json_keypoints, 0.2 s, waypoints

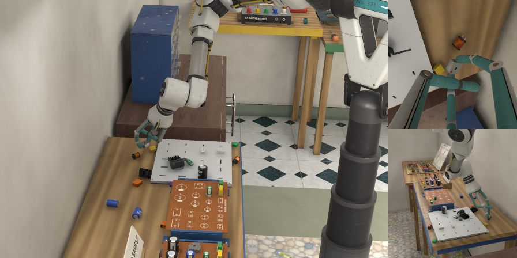R 359 -612 32, -3 -52 -85, 12 -85 52, 43, tips 0 46 164, 18 4 202, -18 7 202. Base. Camera 1498 844 1033, -61 -65 -45, -74 67 2
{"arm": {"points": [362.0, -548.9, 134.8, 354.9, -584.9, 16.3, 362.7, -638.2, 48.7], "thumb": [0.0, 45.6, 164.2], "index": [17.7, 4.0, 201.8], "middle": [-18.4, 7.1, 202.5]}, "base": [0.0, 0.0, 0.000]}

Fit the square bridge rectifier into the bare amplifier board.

{"arm": {"points": [357.0, -517.3, 163.7, 352.9, -542.1, 44.0, 374.3, -581.5, 61.0], "thumb": [0.0, 45.6, 164.1], "index": [0.1, 1.3, 196.8], "middle": [-1.9, 2.9, 197.6]}, "base": [0.0, -0.1, 0.000]}
